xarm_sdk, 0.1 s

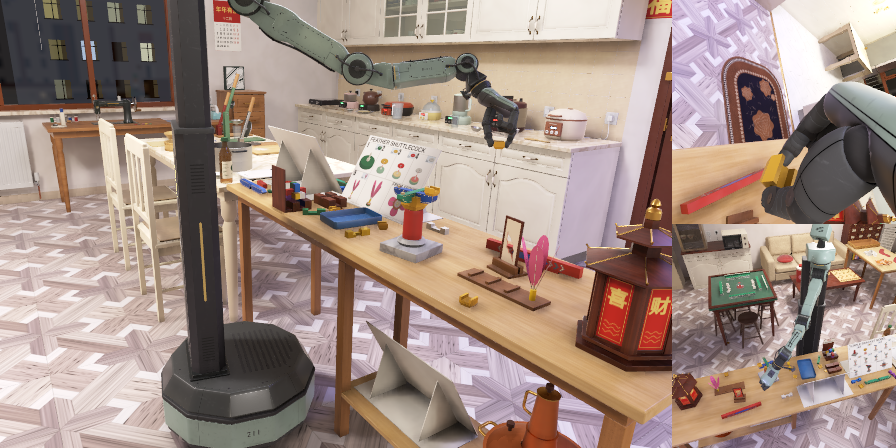R 781 -408 330, -20 -32 -93, 85 -53 0, 14, tips 19 31 148, 21 77 150, 8 53 80, -13 49 71. Base. Camera -231 -1714 556, 32 89 -31, 94 -33 2
arm.set_servo_cartesian([781.1, -407.6, 330.4, 179.9, 22.0, 57.8])
arm.set_gripper_position(107)
arm.move_thumb(19.4, 31.4, 148.5)
arm.move_index(20.6, 76.9, 150.0)
arm.move_middle(8.0, 53.1, 79.5)
arm.move_ring(-13.1, 49.2, 70.6)
base.move(0.0, 0.0, 0.0)

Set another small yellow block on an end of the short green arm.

arm.set_servo_cartesian([781.1, -407.6, 331.1, 180.0, 22.0, 57.8])
arm.set_gripper_position(2)
arm.move_thumb(21.4, 46.1, 145.4)
arm.move_index(22.7, 62.6, 146.0)
arm.move_middle(7.9, 53.0, 80.2)
arm.move_ring(-13.1, 48.8, 71.0)
base.move(0.1, 0.0, 0.0)
